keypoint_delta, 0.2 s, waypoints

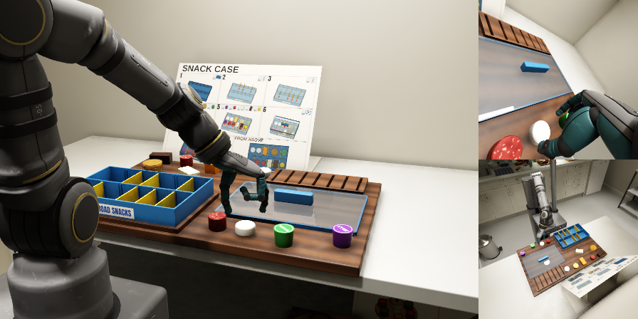R 4 334 749, 0 100 0, 100 0 6, 32, tips 13 9 105, 13 70 106, 5 37 63. Base. Camera 406, -1 31 95, 100 2 0

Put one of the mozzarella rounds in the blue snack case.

R499517499505500501496500501t500503500i500498500m500500500 B500500500
